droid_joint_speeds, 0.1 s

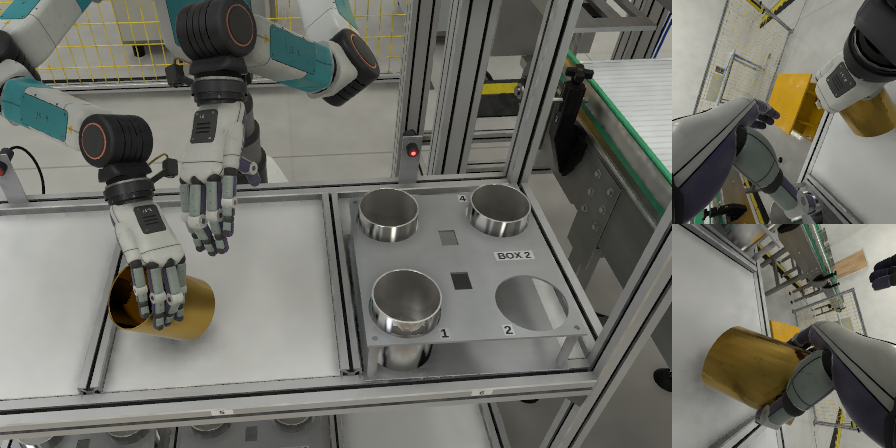R joints 84 25 -78 77 47 -57 10, 726 -53 100, 29 -26 -92, 74 67 4, 88, tips 16 -7 122, 22 97 121, 4 95 123, -12 101 120, -28 90 104. L joints 80 11 -41 75 29 -94 3, 712 70 239, 10 30 -95, -90 43 4, 93, tips 15 18 118, 21 -111 114, 4 -113 118, -12 -113 115, -28 -109 93. Torso joints 277. Camera 1269 150 733, -73 7 -68, 9 100 1

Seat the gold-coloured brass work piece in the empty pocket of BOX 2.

[0.17, 0.11, -0.37, 0.33, -0.16, 0.21, -0.18, 0.21, 0.000, 0.000, 0.000, 0.000, 0.000, 0.000, 0.000, 0.000, 0.000, 0.000, 0.000, 0.000, 0.000, 0.000, 0.000, 0.02, 0.00, 0.01, 0.00, 0.01, -0.02, 0.00, 0.00, 0.000, 0.000, 0.000, 0.000, 0.000, 0.000, 0.000, 0.000, 0.000, 0.000, 0.000, 0.000, 0.000, 0.000, 0.000, -0.010]
